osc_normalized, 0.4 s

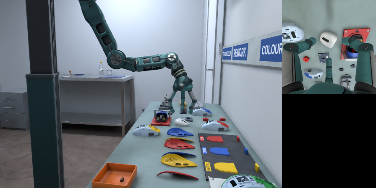R 516 -142 80, 0 0 -100, -55 83 0, 76, tips 0 -46 153, 40 23 153, -40 23 152. Base. Camera 75 -1167 325, 22 96 -15, 97 -23 0

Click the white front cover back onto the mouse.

[0.023, -0.010, -0.091, 0.003, 0.011, 0.057, -0.03, 0.000, 0.000, 0.000, 0.000, 0.000, 0.000, 0.000, 0.000, 0.000, 0.000, 0.000, 0.000]
